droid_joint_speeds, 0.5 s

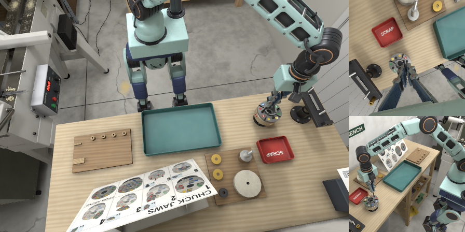R joints -32 44 20 74 -16 65 65, 460 413 171, 1 -1 -100, -20 -98 0, 4. Torso joints 415. Base. Camera 740 9 809, -41 5 -91, 16 99 -2

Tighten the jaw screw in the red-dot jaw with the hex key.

[-0.13, -0.04, -0.23, -0.02, 0.20, 0.02, 0.94, 1.00, 0.000, 0.000, 0.000, 0.000]
